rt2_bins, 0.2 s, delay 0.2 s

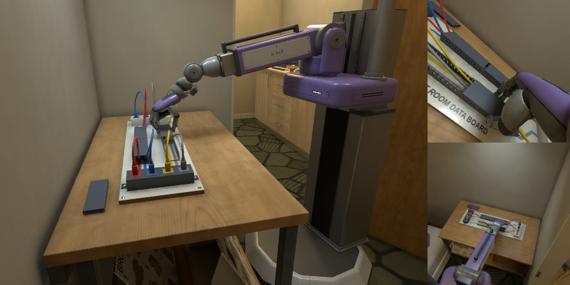R 650 -110 31, 3 0 -100, 99 -14 3, 37, tips 16 17 122, 24 70 123, 6 69 123, -8 29 64, -17 31 57. Base. Camera 897 877 349, -39 -85 -35, -91 41 0

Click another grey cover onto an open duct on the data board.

0 128 128 128 128 128 128 192 128 128 128 128 128 128 128 128 128 128 128 128 128 128 128 128 128 128
